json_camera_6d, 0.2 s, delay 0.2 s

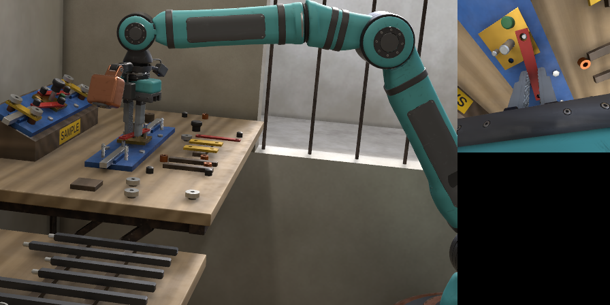R -218 -52 1744, -7 97 24, 91 16 -38, 15. Camera 447, 7 -97 -24
{"arm": {"position": [-0.218, -0.052, 1.744], "rotation": [0.403, -0.197, 0.894, 0.913, 0.161, -0.376], "gripper": 0.015}}

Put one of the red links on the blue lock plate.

{"arm": {"position": [-0.219, -0.032, 1.748], "rotation": [0.401, -0.195, 0.895, 0.913, 0.162, -0.374], "gripper": 0.000}}
